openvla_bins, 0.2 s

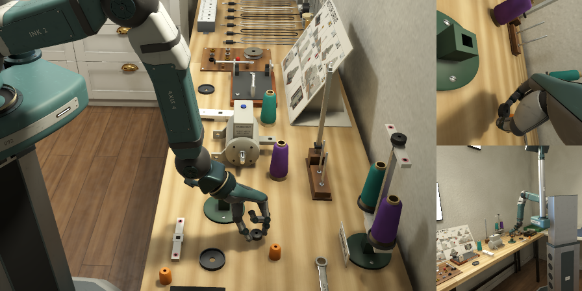R 86 200 1094, 21 96 19, 90 -26 35, 12, tips 15 28 124, 16 67 125, 6 44 66. Base. Camera 848, 0 -80 -60

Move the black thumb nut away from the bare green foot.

115 147 109 129 138 136 0 128 128 128 128 128 128 128 128 128 128 128 128
